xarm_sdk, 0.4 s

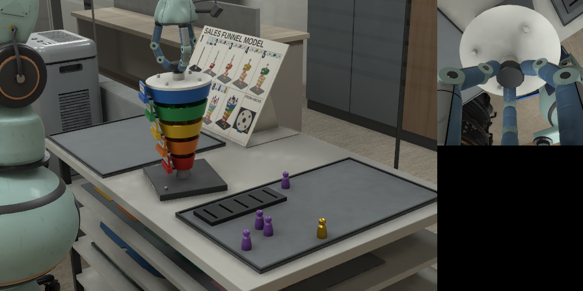R 364 42 1072, 0 1 -100, -93 -37 0, 28, tips 0 -22 146, 19 11 146, -20 11 147. Base. Camera -327 -1188 1389, 51 79 -34, 83 -55 -3
arm.set_servo_cartesian([364.3, 42.3, 1071.7, -179.9, 0.4, -68.0])
arm.set_gripper_position(169)
arm.move_thumb(0.0, -21.9, 146.0)
arm.move_index(19.2, 11.4, 146.0)
arm.move_middle(-19.5, 10.6, 146.5)
base.move(0.0, 0.0, 0.0)

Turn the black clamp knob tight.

arm.set_servo_cartesian([364.4, 42.3, 1072.2, -179.8, 0.3, -63.9])
arm.set_gripper_position(243)
arm.move_thumb(0.0, -29.5, 145.6)
arm.move_index(25.7, 15.3, 145.8)
arm.move_middle(-26.1, 14.8, 146.1)
